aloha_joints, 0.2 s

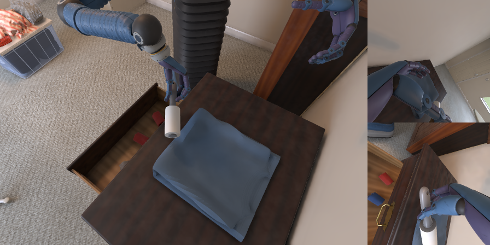R joints 73 51 -60 101 -98 74 115, 799 -287 457, 50 -21 -84, -11 95 -30, 21, tips 16 27 145, 24 60 142, 7 64 143, -10 58 137. L joints 133 35 -133 96 -12 2 -122, 876 46 736, 16 -98 -12, -89 -20 41, 116, tips 15 27 139, 23 -111 142, 6 -111 142, -11 -112 137. Torso joints 310. Camera 1244 -323 1007, -51 10 -85, 18 98 1
[2.329, 0.617, -2.328, 1.671, -0.212, 0.036, -2.134, 1.00, 0.015, 0.027, 0.139, 0.023, -0.111, 0.142, 0.006, -0.111, 0.142, -0.011, -0.112, 0.137, 1.272, 0.898, -1.048, 1.766, -1.704, 1.286, 2.004, 0.18, 0.016, 0.027, 0.145, 0.024, 0.060, 0.142, 0.007, 0.064, 0.143, -0.010, 0.058, 0.137, 0.310]

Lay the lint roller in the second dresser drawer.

[2.330, 0.616, -2.329, 1.670, -0.212, 0.037, -2.134, 1.00, 0.015, 0.027, 0.139, 0.023, -0.111, 0.142, 0.006, -0.111, 0.142, -0.011, -0.111, 0.137, 1.265, 0.974, -1.042, 1.777, -1.691, 1.293, 1.957, 0.05, 0.017, 0.059, 0.141, 0.020, 0.039, 0.133, 0.006, 0.048, 0.136, -0.010, 0.053, 0.136, 0.310]
